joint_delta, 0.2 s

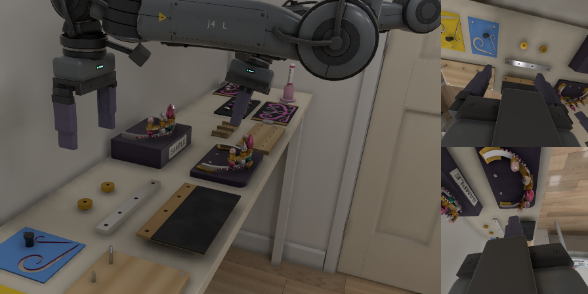R joints -24 7 -22 110 -33 -67 141, 262 -31 949, 14 34 -93, -99 -4 -16, 0. L joints -1 0 4 99 -2 -98 -2, 426 270 991, 0 0 -100, 0 -100 0, 94. Torso joints 678. Base. Camera 29 817 1247, 27 -88 -38, -94 -33 8

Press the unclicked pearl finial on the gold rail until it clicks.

R628526320410630359482500 L499499501500500500500500 B500500500
